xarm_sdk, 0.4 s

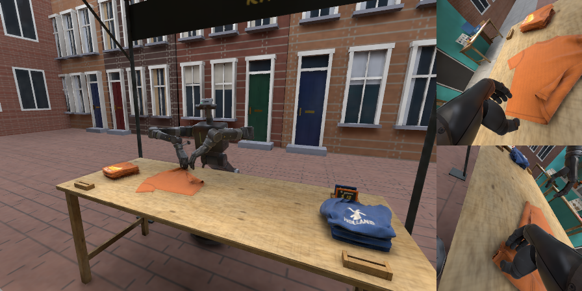R 406 -43 30, 0 0 -100, 49 87 0, 33, tips 15 23 124, 21 71 125, 4 71 125, -12 71 121, -28 72 109. L 640 226 143, 0 0 -100, -65 76 0, 48, tips 15 -16 124, 21 -78 125, 4 -78 125, -12 -79 121, -27 -81 109. Base. Camera 1650 849 545, -88 -42 -22, -43 90 0
right.set_servo_cartesian([405.7, -43.3, 30.1, -180.0, 0.3, 150.6])
right.set_gripper_position(289)
right.move_thumb(14.7, 22.9, 124.0)
right.move_index(20.9, 70.6, 125.2)
right.move_middle(4.2, 70.6, 125.1)
right.move_ring(-12.2, 71.1, 121.4)
right.move_little(-27.9, 72.2, 109.1)
left.set_servo_cartesian([640.2, 225.7, 142.6, 180.0, -0.3, -139.6])
left.set_gripper_position(422)
left.move_thumb(14.6, -15.6, 124.4)
left.move_index(21.0, -78.2, 125.5)
left.move_middle(3.7, -78.4, 125.5)
left.move_ring(-12.4, -79.0, 121.3)
left.move_little(-27.5, -80.9, 109.3)
base.move(0.0, 0.0, 0.0)

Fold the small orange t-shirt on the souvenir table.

right.set_servo_cartesian([406.0, -43.8, 40.2, -180.0, 0.3, 150.6])
right.set_gripper_position(423)
right.move_thumb(14.6, 15.7, 124.0)
right.move_index(20.9, 77.7, 125.2)
right.move_middle(4.2, 77.7, 125.1)
right.move_ring(-12.2, 78.2, 121.4)
right.move_little(-27.5, 80.6, 109.2)
left.set_servo_cartesian([639.8, 226.7, 142.6, 180.0, -0.4, -137.7])
left.set_gripper_position(421)
left.move_thumb(14.6, -15.8, 124.4)
left.move_index(21.0, -78.0, 125.5)
left.move_middle(3.7, -78.3, 125.5)
left.move_ring(-12.4, -78.7, 121.3)
left.move_little(-27.4, -80.8, 109.3)
base.move(0.0, -0.1, 0.0)
